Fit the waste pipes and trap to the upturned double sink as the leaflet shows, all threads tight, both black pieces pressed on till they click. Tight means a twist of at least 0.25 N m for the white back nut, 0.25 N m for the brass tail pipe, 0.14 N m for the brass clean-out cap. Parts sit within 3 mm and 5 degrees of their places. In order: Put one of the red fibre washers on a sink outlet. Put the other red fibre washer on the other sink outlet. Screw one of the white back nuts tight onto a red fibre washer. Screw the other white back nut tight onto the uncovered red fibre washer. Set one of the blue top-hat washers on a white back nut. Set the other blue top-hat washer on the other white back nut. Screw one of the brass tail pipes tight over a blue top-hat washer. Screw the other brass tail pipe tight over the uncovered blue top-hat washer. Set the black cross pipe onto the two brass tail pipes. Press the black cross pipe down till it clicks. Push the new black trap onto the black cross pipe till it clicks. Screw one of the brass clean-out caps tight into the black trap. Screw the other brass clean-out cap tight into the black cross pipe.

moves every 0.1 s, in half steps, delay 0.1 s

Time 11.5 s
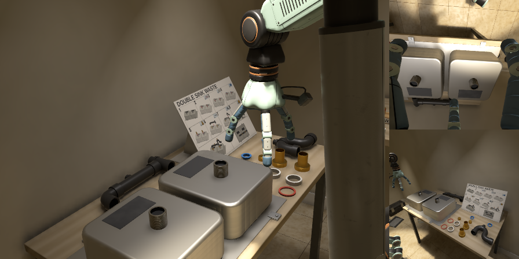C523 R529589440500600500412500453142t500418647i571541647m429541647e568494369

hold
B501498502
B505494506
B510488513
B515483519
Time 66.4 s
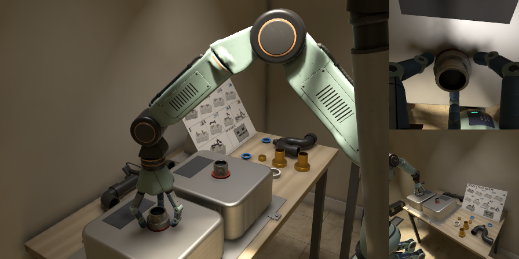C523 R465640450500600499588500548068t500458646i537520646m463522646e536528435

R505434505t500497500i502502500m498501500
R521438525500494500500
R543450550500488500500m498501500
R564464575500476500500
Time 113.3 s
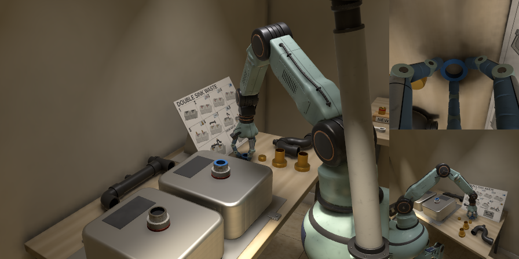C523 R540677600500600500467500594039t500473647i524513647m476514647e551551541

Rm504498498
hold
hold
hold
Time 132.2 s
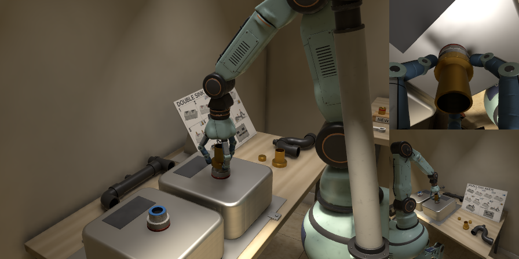C523 R509636510500600500598500479057t500462646i532517646m470519645e561511479

R500498500500412500500t500497501
R502500500500398500500i501501501
R502500502500394500500
R500500502500392500500
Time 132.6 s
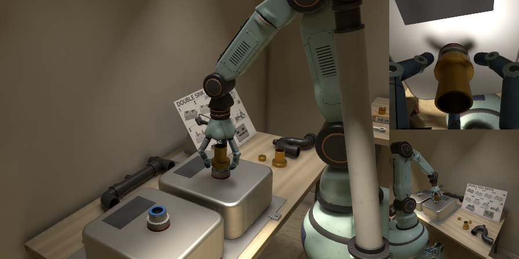C523 R509636510500600500589500546068t500458647i537521647m464521646e562511479

R500500502500392500500
R502500502500392500500
R502500500500394500500
R500500500500392500500
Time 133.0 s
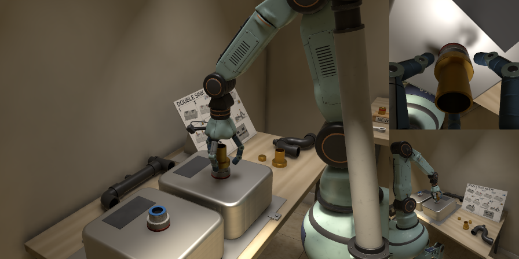C523 R509636511500600500536500593068t500458647i536521647m464521646e562511479

R498500502500392500500
R498500502500392500500
R500500502500394500500
R500500500500390500500
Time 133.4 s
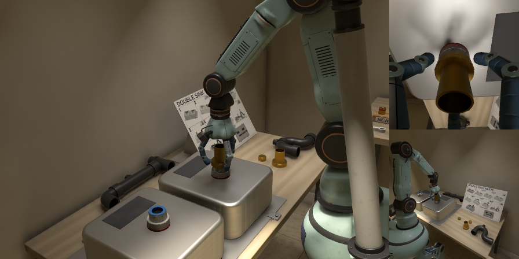C523 R509636511500600500447500585068t500458647i536521647m464521646e561511479

R500500500500392500500
R498500500500392500500
R498500500500394500500
R498500500500394500500
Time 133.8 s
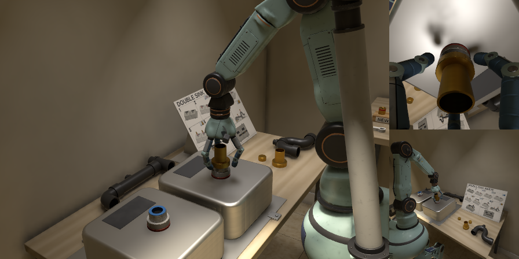C523 R509636511500600500402500520068t500458647i536521647m464521646e561511480

R498500500502392500500
R500500500502392500500
R500500500500392500500
R500500498500394500500t500505500i495497499m504497500
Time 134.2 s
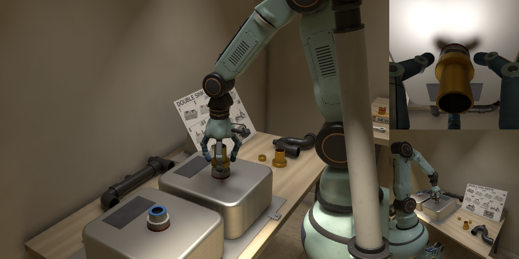C523 R509636511500600500419500442068t500458647i536521647m464521646e561511480

R498500498500404500500
R500500498500418500500t500505500i495497500
R500502500500446500500t500505500i496498500m504498500
R500500500502468500500t500505500i496498500m504498500
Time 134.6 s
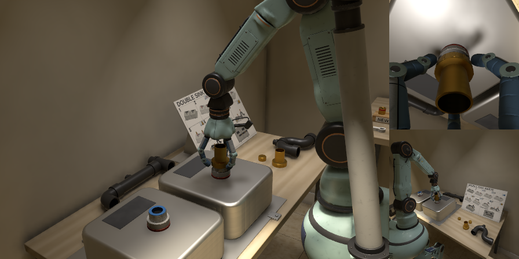C523 R509636510500600500472500404058t500463647i532518647m467519646e561511480

Rt500505500i496498500m504498500
R500500500500496500500t500501500i500499500m504498500
Rt500507498i493495498m507496498
Rt500519493i478486490m522487491
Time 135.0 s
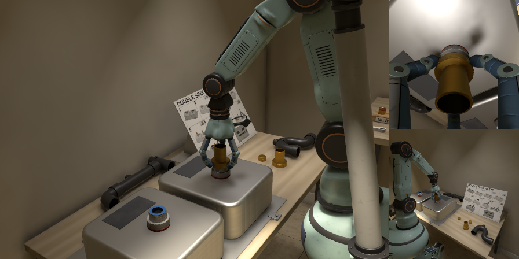C523 R509636510500600500482500402053t500465647i530518647m470517647e561511480

R500500500500506500500t500530486i465479479m534480480
R500500500500528500500t500533484i462477475m538478476
R500500500500556500500i462478476
R500500500500586500500m536478477
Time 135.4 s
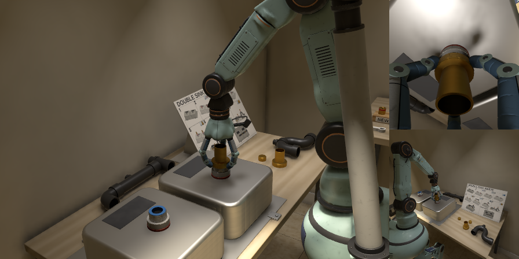C523 R509636511500600500467500406049t500468646i529517646m472517646e561511480

R500500502500606500500
R500500502500616500500
R500500502498620500500
R502500502498618500500
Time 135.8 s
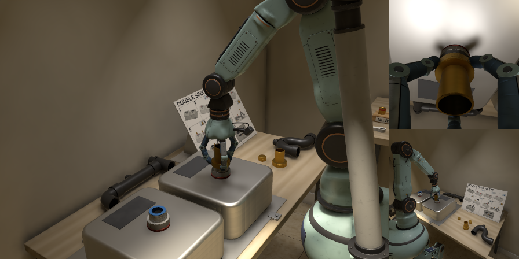C523 R509636511500600500409500459049t500468646i529517646m472517646e561511480

R502500502500616500500
R502500502500618500500
R502500502500620500500
R502500502500618500500
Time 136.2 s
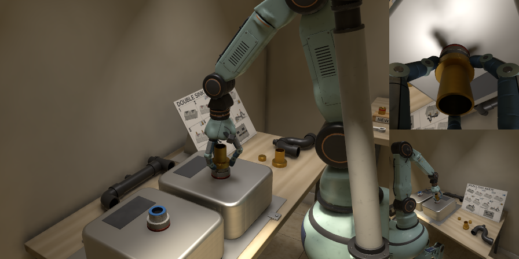C523 R509637511500600500411500546049t500468646i529517646m473517646e561511480

R502500500500616500500
R504500501500620500500
R504500501500618500500
R504500501500618500500
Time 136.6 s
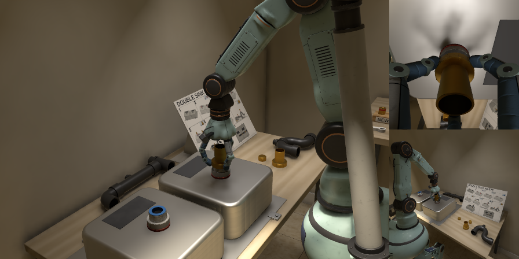C523 R509637510500600500479500598049t500468646i529516646m473517645e561511480

R504500501500620500500
R504500501498620500500
R502500500498616500500i461480476
R502500498500616500500
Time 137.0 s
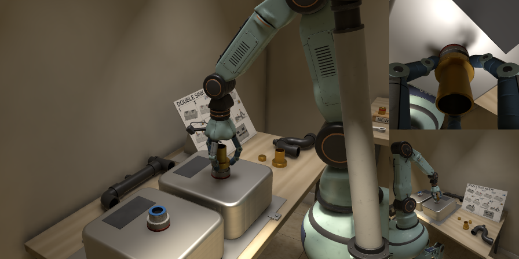C523 R509637510500600500564501577049t500468646i529516646m473516645e561511480

R502500498500614500500
R504500499500592500500
R504500499500564500500t500524490i469484484m528482485
R502500498500534500500t500509498i489494497m510494497
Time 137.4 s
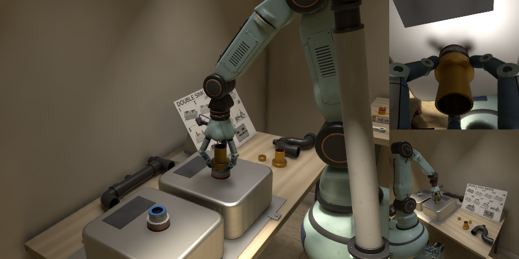C523 R509637510499600500599501513049t500468646i529517646m472516645e561511480

R502500498500514500500t500499500i501500500m499501500
R502500498500500500500t500497500i503502500m498502500
R502502500500486500500t500496500i504503500m496503500
R502500500500460500500t500493500i506505500m493504500
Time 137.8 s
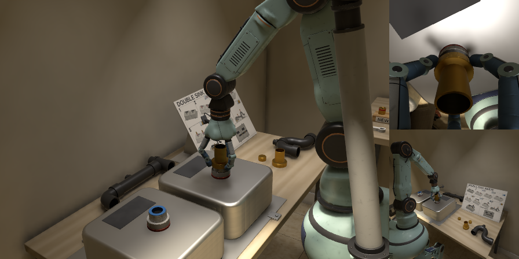C523 R509637510499600500600501505055t500464646i532517646m471517646e561511479

R502498500500432500500t500493500
R502498500500410500500t500496500i503502500m495502501
R500500502500398500500t500499500
R500500502500394500500
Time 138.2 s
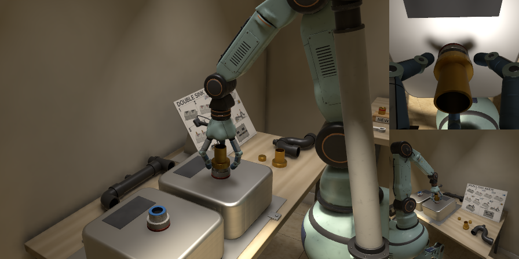C523 R509637510500600500582500557068t500457646i536521646m464521646e561511479

R500500502500394500500
R502500502502392500500
R500500502502390500500
R500500500500392500500
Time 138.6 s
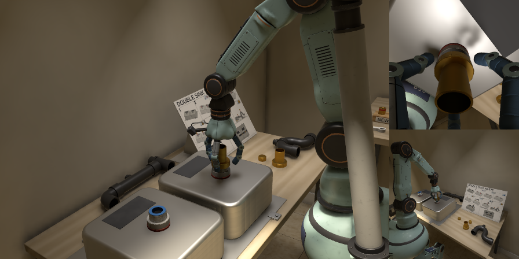C523 R509637511500600500515500599068t500458646i536521646m463521647e561511479

R500500500500392500500
R500500502500394500500
R498500502500392500500
R498500502500394500500
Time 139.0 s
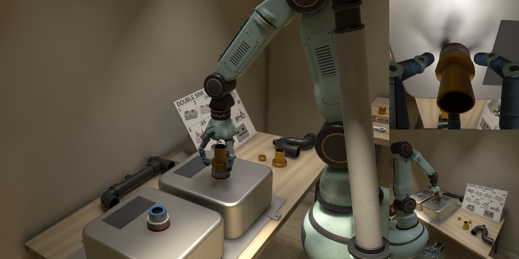C523 R509637511500600500438500579068t500458646i536521646m463521647e561511480

R498500500502390500500
R500500500502390500500
R500500500500392500500
R498500500500392498500
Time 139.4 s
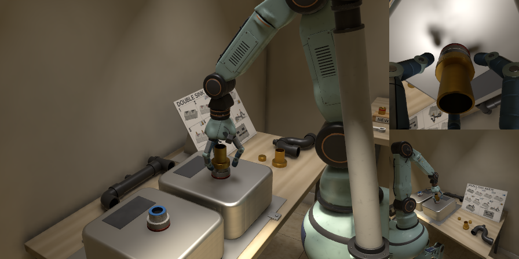C523 R509637511500600500402500518068t500458646i536521646m463521647e561511480

R498500500500392500500
R498500498500392500500
R500500498502394500500
R500500498502390500500
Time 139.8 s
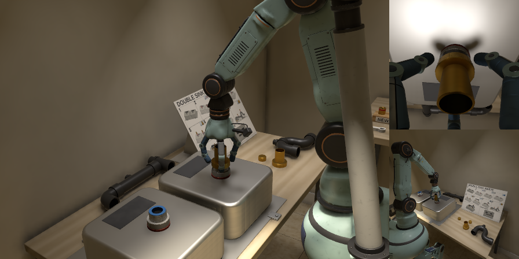C523 R509637511500600500419500441068t500458646i536521646m463521647e561511480

R500500498500392500500t500505500i496498500m505498500
R500500500500404500500
R500500500500422500500t500505500m505497500
R500500498500446500500t500505500i496498500m505497500
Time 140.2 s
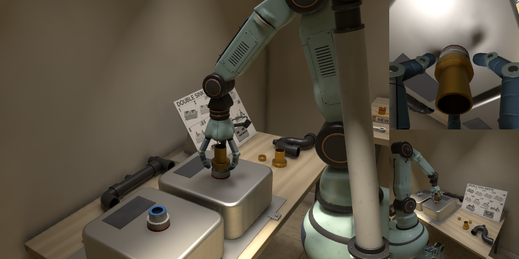C523 R509637510500600500485500401062t500461646i534520646m466520647e561511480

R500500498500468500500t500505500i496498500m505497500
R500500500500488500500t500505500i496498500m505497500
R500500500500496500500t500499500i496498500m501500500
Rt500501499i501500500m502499499
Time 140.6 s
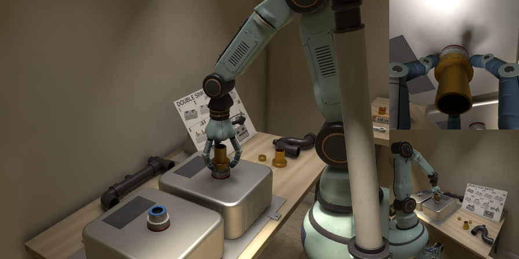C523 R509637510500600500513500401054t500465647i530518646m470517647e561511480

Rt500513496i486491495m517490494
R500500500500506500500t500526490i472483486m531482484
R500502500500528500500t500534485i462478477m540477475
R500502500500556500500
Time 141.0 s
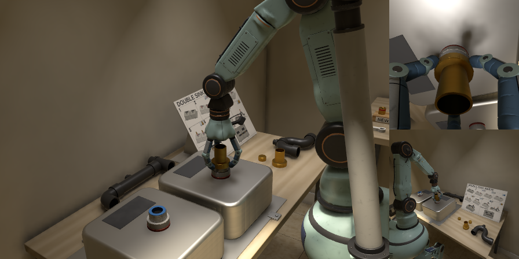C523 R509637510500600500509500400050t500467646i529516646m472517646e561511480

R500502502500586500500t500532485m537477475
R500502502500606500500
R500502502500616500500
R502502502500618500500
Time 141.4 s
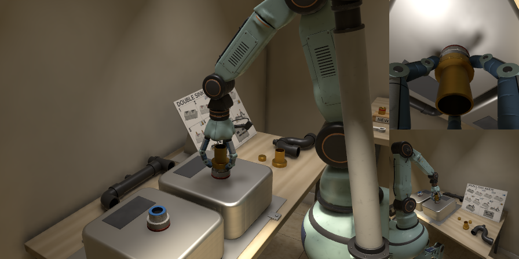C523 R509637511500600500444500417049t500468646i529516646m473517646e561511480

R502500502498620500500
R502500502498620500500
R502502502500616500500
R502502502500618500500
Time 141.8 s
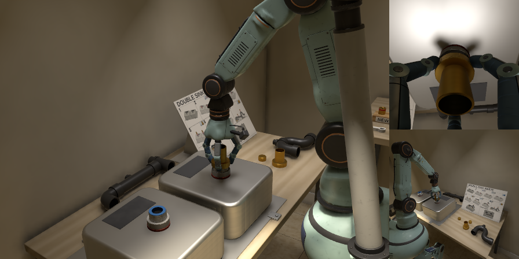C523 R509637511500600500400500492049t500468646i529516646m473517646e560511480

R502500502500618500500t500531486i462480477m536475476
R504502503500616500500
R504502501500620500500
R504502501500620500500
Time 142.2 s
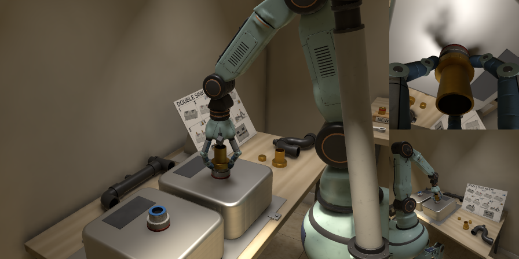C523 R509637511500600500423500564049t500468646i529516646m473517646e561511480

R504502501500618500500
R504502501500618500500
R504502501500620500500
R504502501498620500500
